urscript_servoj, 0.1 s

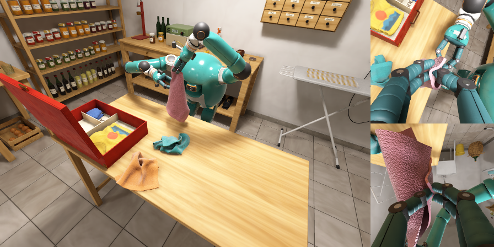R joints 94 69 -39 119 122 -43 -115, 447 22 213, -1 95 -33, -100 0 1, 0, tips 0 -8 147, 12 7 147, -12 9 148. L joints 144 63 -62 75 -52 98 -94, 506 72 355, 2 -53 -85, -91 -35 20, 0, tips 0 5 145, 12 -4 146, -12 -4 147. Torso joints 331. Base. Camera 1251 550 714, -68 -37 -63, -51 86 5
servoj([1.6416, 1.2006, -0.6804, 2.0816, 2.1325, -0.7486, -2.0157]) # right
rq_move(255) # right
set_thumb([0.000, -0.008, 0.147]) # right
set_index([0.012, 0.007, 0.147]) # right
set_middle([-0.012, 0.009, 0.148]) # right
servoj([2.5070, 1.0934, -1.0840, 1.3160, -0.9063, 1.7058, -1.6442]) # left
rq_move(255) # left
set_thumb([0.000, 0.005, 0.145]) # left
set_index([0.012, -0.004, 0.146]) # left
set_middle([-0.012, -0.004, 0.147]) # left
set_torso([0.331])
set_base([0.000, 0.000, 0.0000])

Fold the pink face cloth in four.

servoj([1.6468, 1.2040, -0.6780, 2.0759, 2.1353, -0.7627, -2.0175]) # right
rq_move(254) # right
set_thumb([0.000, 0.022, 0.128]) # right
set_index([0.012, -0.017, 0.135]) # right
set_middle([-0.012, -0.016, 0.135]) # right
servoj([2.5185, 1.0919, -1.1005, 1.3103, -0.9050, 1.7156, -1.5677]) # left
set_thumb([0.000, -0.021, 0.129]) # left
set_index([0.012, 0.017, 0.135]) # left
set_middle([-0.012, 0.018, 0.134]) # left
